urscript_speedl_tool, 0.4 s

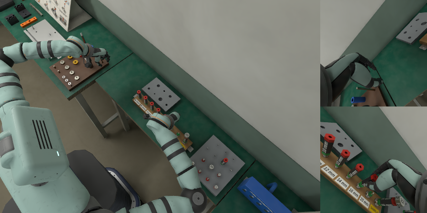R 53 943 394, 0 100 1, 73 -1 69, 5, tips 14 27 104, 14 52 105, 5 37 53. L -286 884 700, 0 100 0, -73 0 -68, 17, tips 13 -19 104, 13 -60 106, 5 -37 62. Base. Camera 1836, 0 89 45, 100 0 0

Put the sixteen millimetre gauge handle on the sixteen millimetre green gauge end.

speedl(in_tool([-0.001, -0.003, 0.013, 0.00, 0.00, 0.00]), a=5) # right
rq_move(255) # right
set_thumb([0.003, 0.024, -0.011]) # right
set_index([0.004, -0.021, -0.012]) # right
set_middle([0.000, 0.000, 0.000]) # right
speedl(in_tool([0.000, 0.000, 0.000, 0.00, 0.00, 0.00]), a=5) # left
rq_move(200) # left
set_thumb([0.000, 0.000, 0.000]) # left
set_index([0.000, 0.000, 0.000]) # left
set_middle([0.000, 0.000, 0.000]) # left
set_base([0.000, 0.000, 0.000])
